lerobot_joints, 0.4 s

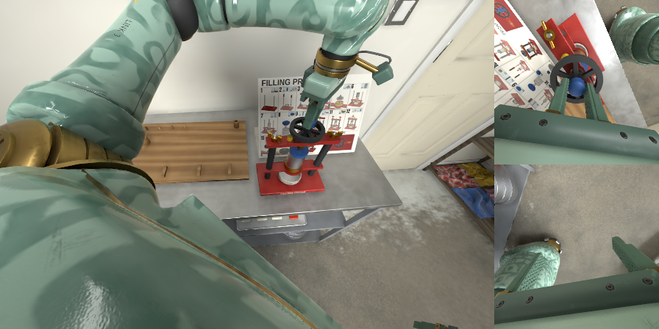R joints 21 67 -48 94 83 -72 43, 351 -449 722, 0 0 -100, 0 -100 0, 110. L joints 113 32 -97 98 139 -109 10, 481 135 1086, 0 0 -100, -100 0 0, 26. Torso joints 333. Base. Head 40 55. Camera 122 46 1359, 44 37 -82, 64 -77 0
{"right_j1.pos": 20.7, "right_j2.pos": 67.4, "right_j3.pos": -48.0, "right_j4.pos": 93.6, "right_j5.pos": 82.6, "right_j6.pos": -72.0, "right_j7.pos": 42.9, "right_grip.pos": 100, "left_j1.pos": 113.4, "left_j2.pos": 32.4, "left_j3.pos": -97.2, "left_j4.pos": 98.3, "left_j5.pos": 138.7, "left_j6.pos": -108.8, "left_j7.pos": 9.7, "left_grip.pos": 24, "t1.pos": 333.5, "forward.pos": 0.0, "left.pos": 0.0, "turn_left.pos": 0.0, "pan.pos": 39.8, "tilt.pos": 54.7}

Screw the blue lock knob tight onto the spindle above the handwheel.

{"right_j1.pos": 20.7, "right_j2.pos": 67.5, "right_j3.pos": -48.0, "right_j4.pos": 93.7, "right_j5.pos": 82.6, "right_j6.pos": -72.0, "right_j7.pos": 42.9, "right_grip.pos": 100, "left_j1.pos": 113.7, "left_j2.pos": 32.6, "left_j3.pos": -97.1, "left_j4.pos": 98.4, "left_j5.pos": 139.3, "left_j6.pos": -109.0, "left_j7.pos": 9.7, "left_grip.pos": 11, "t1.pos": 333.2, "forward.pos": 0.0, "left.pos": 0.0, "turn_left.pos": 0.0, "pan.pos": 39.8, "tilt.pos": 54.7}
